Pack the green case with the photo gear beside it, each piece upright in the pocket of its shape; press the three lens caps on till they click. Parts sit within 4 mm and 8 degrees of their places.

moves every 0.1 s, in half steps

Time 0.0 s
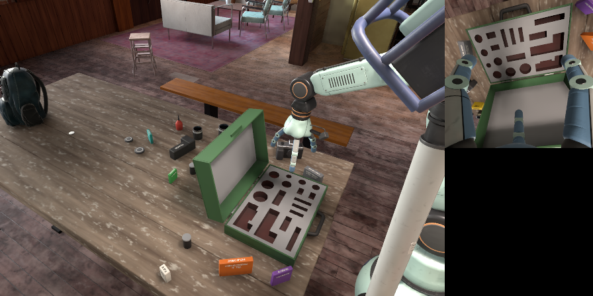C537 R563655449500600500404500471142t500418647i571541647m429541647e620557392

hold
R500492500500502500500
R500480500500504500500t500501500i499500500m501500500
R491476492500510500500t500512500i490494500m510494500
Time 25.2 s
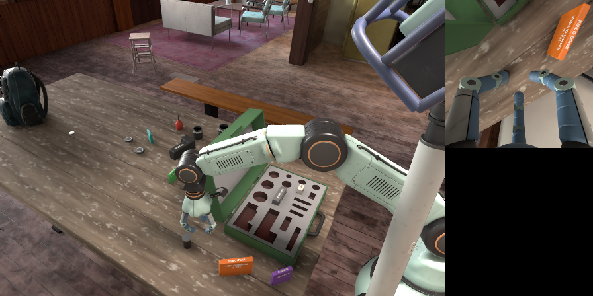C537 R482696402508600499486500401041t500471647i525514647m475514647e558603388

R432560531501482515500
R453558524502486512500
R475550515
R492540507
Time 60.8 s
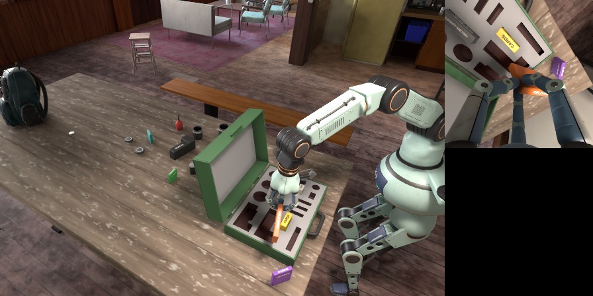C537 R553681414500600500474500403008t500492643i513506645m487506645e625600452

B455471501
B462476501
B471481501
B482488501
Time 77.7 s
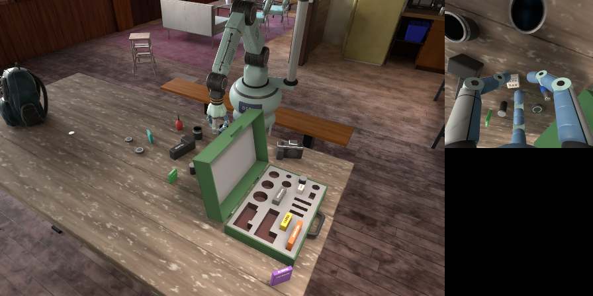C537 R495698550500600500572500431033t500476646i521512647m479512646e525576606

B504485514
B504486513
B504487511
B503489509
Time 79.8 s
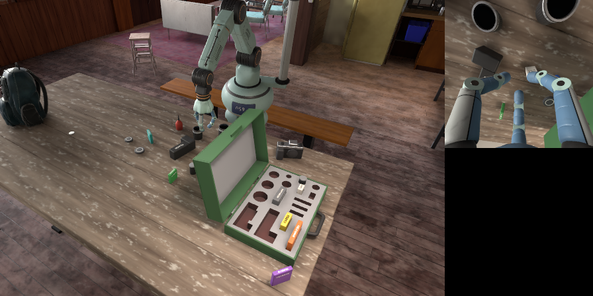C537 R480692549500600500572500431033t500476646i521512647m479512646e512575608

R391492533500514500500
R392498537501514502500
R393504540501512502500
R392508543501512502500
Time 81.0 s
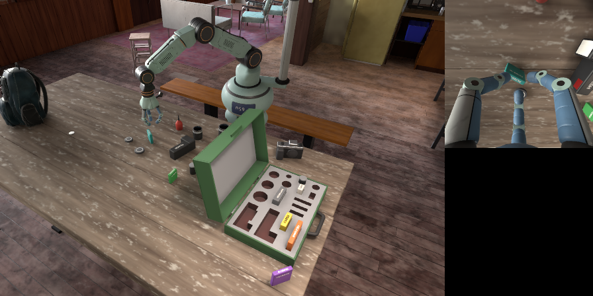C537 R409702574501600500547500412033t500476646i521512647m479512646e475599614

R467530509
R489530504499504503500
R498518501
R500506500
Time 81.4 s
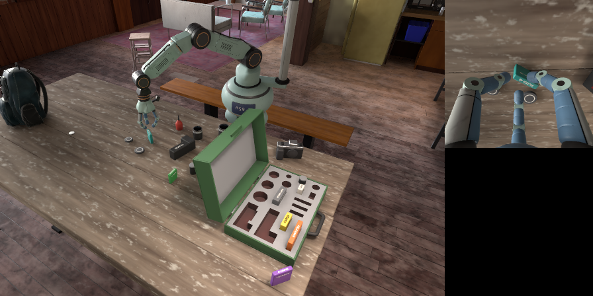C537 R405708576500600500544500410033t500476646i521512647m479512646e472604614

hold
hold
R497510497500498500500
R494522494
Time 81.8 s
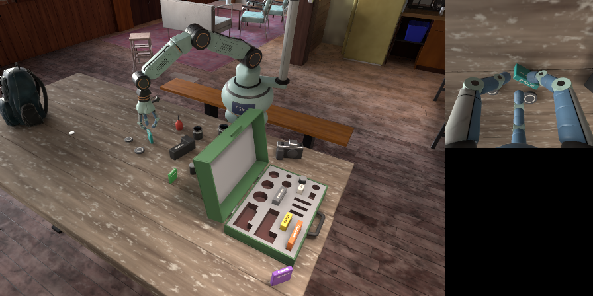C537 R405709575500600500545500411033t500476646i521512647m479512646e471605614

R496530495
R499532496
R500526500
R500518500500500500500
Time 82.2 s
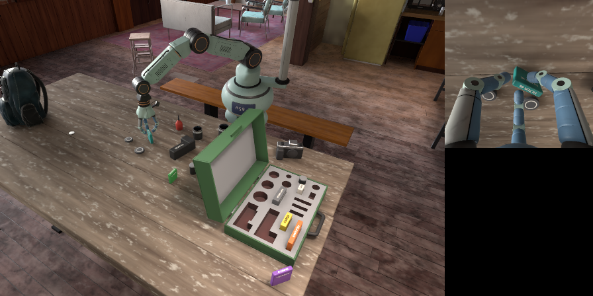C537 R404715575500600500545500411033t500476646i521512647m479512646e470609613

R500510500
hold
hold
Rt500505500i496498500m504498500
hold
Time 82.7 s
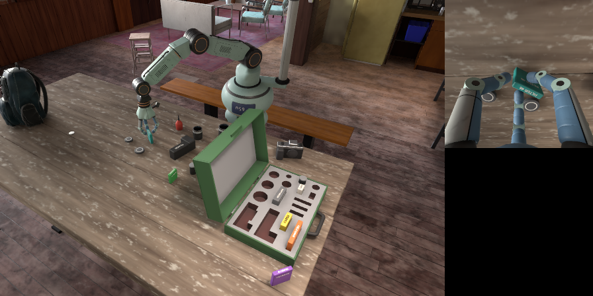C537 R404716575500600500545500411029t500478646i520511647m481511646e470610613

Rt500505500i496498500m504498500
Rt500505500i496497500m504497500
Rt500505500i496497500m504497500
Rt500505500i495497500m504497500
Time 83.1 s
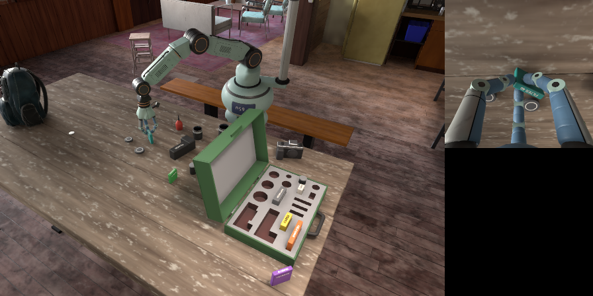C537 R404716575500600500545500411017t500484647i515508647m485508647e470610613

Rt500505500i495498500m504498500
Rt500501500i497499500m501500500
Rt500503498i495497497m506497497
Rt500507496i490494494m511494494
Rt500510494i486492491m514492491
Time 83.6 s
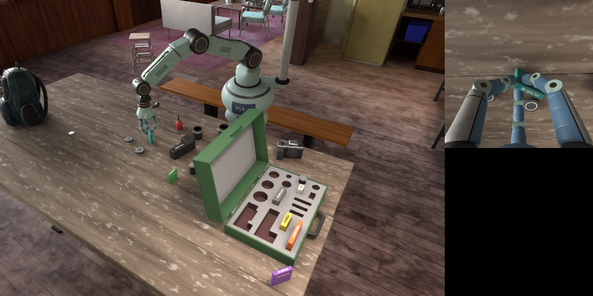C537 R404716575500600500545500411013t500487646i513507647m487507646e470610613

Rm513493492
Rt500509496
Ri487494493
hold
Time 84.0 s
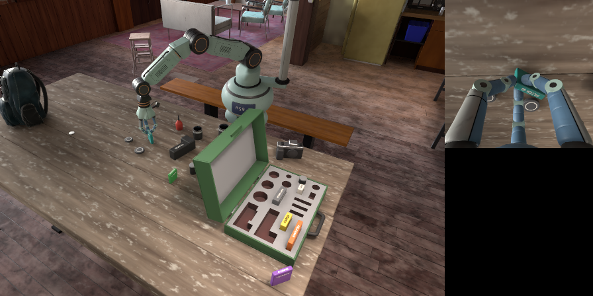C537 R404716575500600500545500411011t500487646i512506646m487507646e470610613

hold
R500482500500498500500
R506462500500496500500
R526448495500492500500
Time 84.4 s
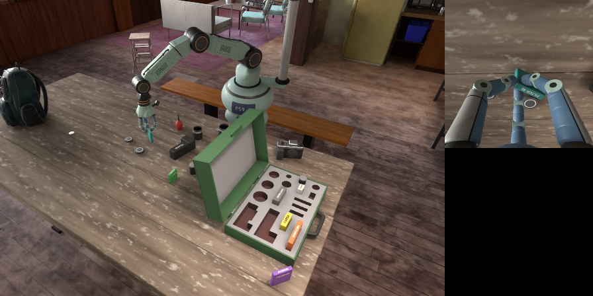C537 R404714575500600500546500411011t500488646i512506646m487507646e471607613

R551444489500488500500
R577436484500486500500
R592430486502484499500
R599432487502482499500
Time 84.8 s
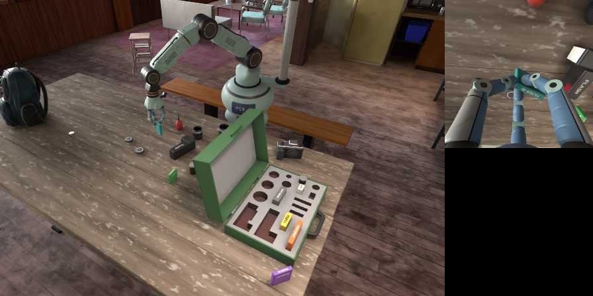C537 R420699572499600500555500416011t500488646i512507646m487507646e482591613

R604434490501484497500
R606438494501486497500
R608438495499486498500
R609442497499486498500
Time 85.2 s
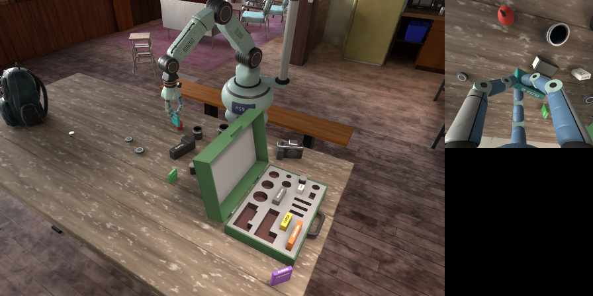C537 R442685570499600500564500423011t500488646i512507646m487507646e499575617

R611446498501486497500
R616452499501486497500
R618462498501484497500
R618482498501482497500
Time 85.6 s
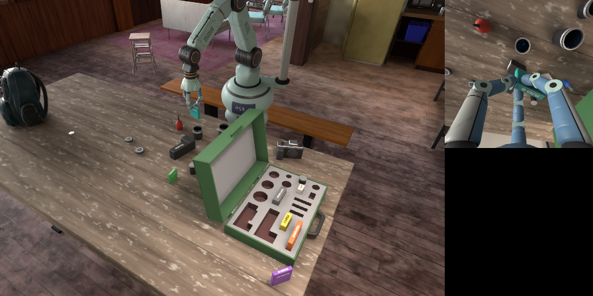C537 R467675570499600500572500431011t500488646i512507646m487507646e515563625

R614502499501480497500
R597518499499482498500
R576528500499484498500
R549530500501488497500m513495494
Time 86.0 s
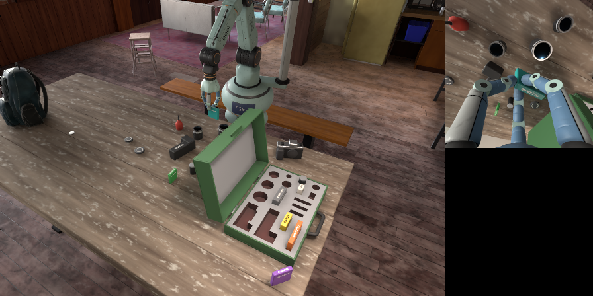C537 R488678570499600500581500441011t500488646i512507646m487507646e524560628

R525526500
R510516499499498498500
hold
R500500500t500508496m514494493
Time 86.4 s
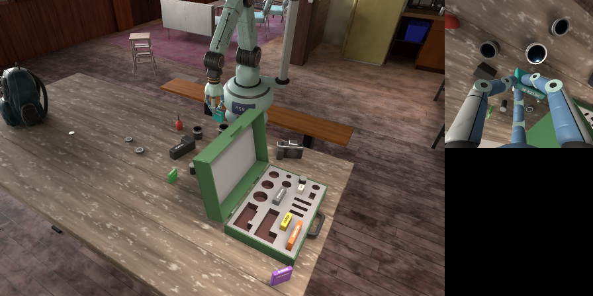C537 R492681570500600500583500444011t500488646i512507646m487507646e524560626

hold
hold
B500502500
B500506500
B499511500
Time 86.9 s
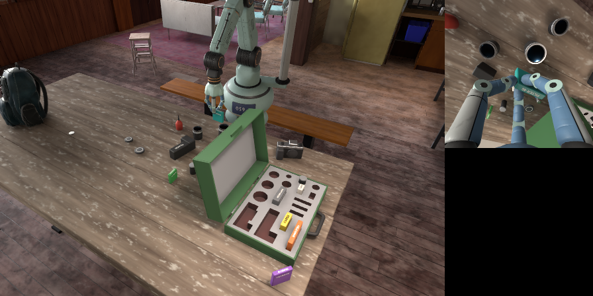C537 R492681569501600500583499444011t500488646i512507646m487507646e525560626

B499515499
B499519499
B499522500
B499525500
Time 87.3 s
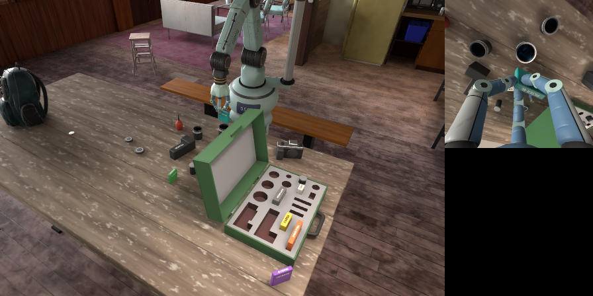C537 R500681568500600500583500444011t500488646i512507646m487507646e533560625

B499529499
Ri486494492 B499531499
B499534499
B498535499
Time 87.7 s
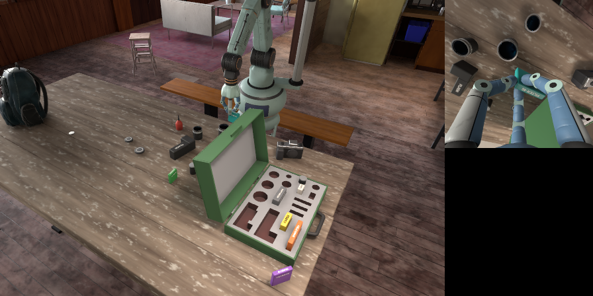C537 R512681566500600500583500443011t500488646i512507646m487507646e546560622

B498536499
B498537499
B499538499
B499538499
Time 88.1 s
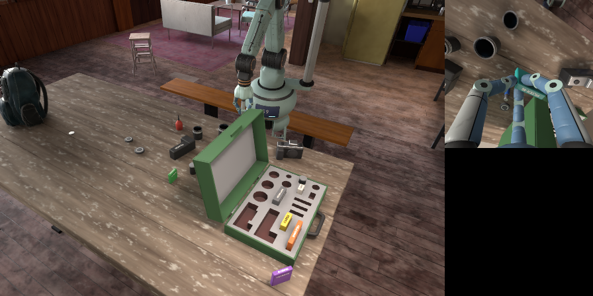C537 R529681563500600500582500443011t500488646i512507646m487507646e562560619

B498537499
B498536499
B498534499
B499532499
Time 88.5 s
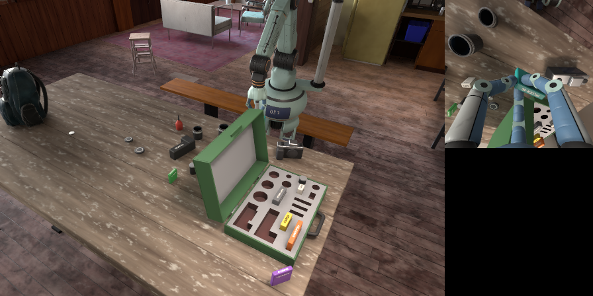C537 R545681560500600500582500443011t500488646i512507646m487507646e577560616

B499529500
B499525500
B499523499
B499519499
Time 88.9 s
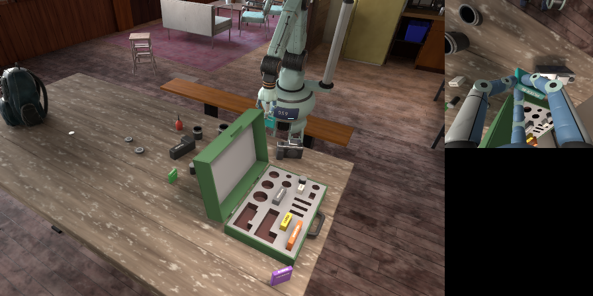C537 R556681558500600500582500443011t500488646i512507646m487507646e588560614

B499515500
B500511500
B500507500
hold
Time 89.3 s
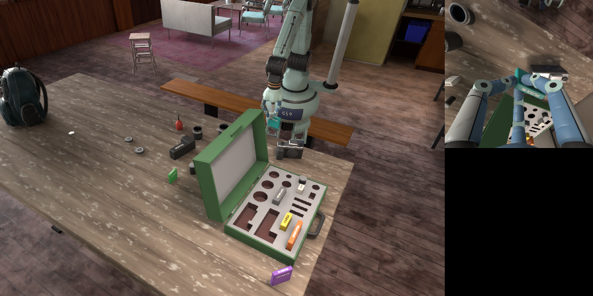C537 R561681557500600500582500443011t500488646i512507646m487507646e594560613

Rt500507496i486495492m514494492 B501503498
B504507494
B508513490
B511518487
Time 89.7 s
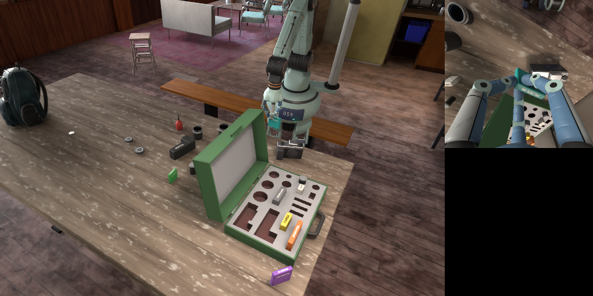C537 R561681556501600500581499442011t500488645i512507646m488507646e596560611

B514522483
B517526480
B519529478
B521531476
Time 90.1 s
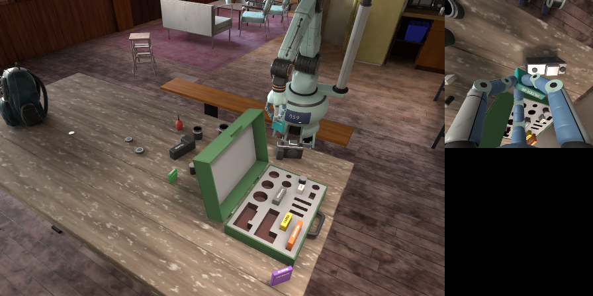C537 R565681550500600500578499438011t500488645i512507646m488507646e602560602

B522534473
B523535472
B524536472
B524536472
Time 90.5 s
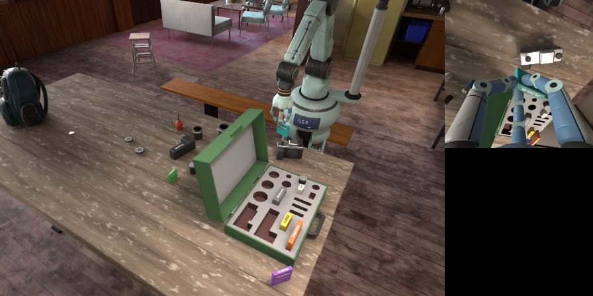C537 R570681539500600500572500431011t500488645i512507646m488507646e611560589

B523535472
B522534473
B521531475
B519529477
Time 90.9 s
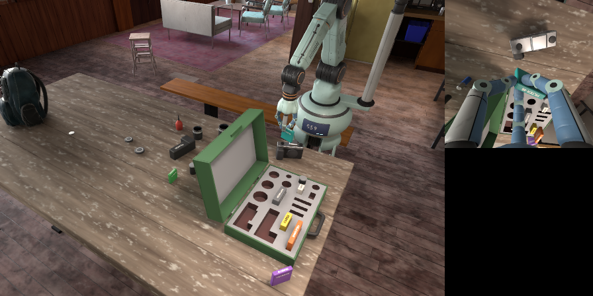C537 R573681530500600500567500426011t500488645i512507646m488507646e619560576

B517526480
B514522483
B511517487
B508513490
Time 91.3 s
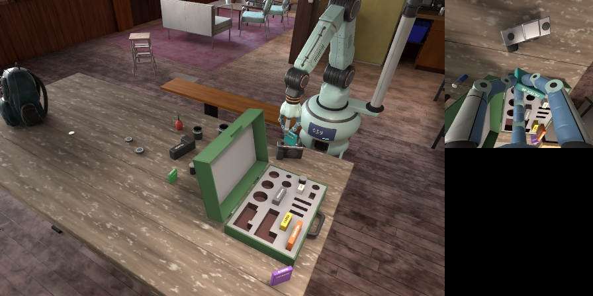C537 R575681522500600500562500422011t500488645i512507646m488507646e623560567

B505508494
hold
hold
R499496503
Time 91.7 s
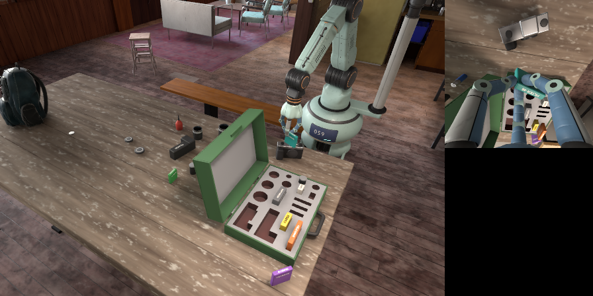C537 R576681521500600500561500421011t500488645i512507646m488507646e624560565

R500480500
R501466496500498500500
R501468478500494500500
R498476452500492500500
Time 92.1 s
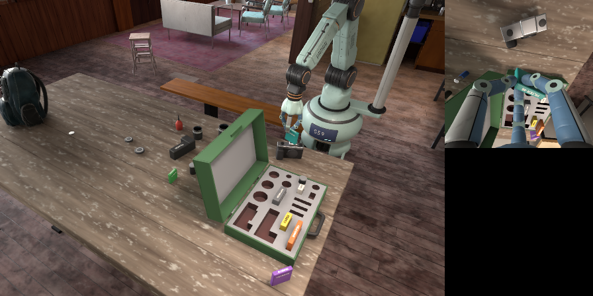C537 R576676519500600500563500422011t500488645i512507646m488507646e626559567

R496488419500488500500
R495500392502484499500t500506497i485495492m515494492
R498512380500484500500
R499520378500486500500
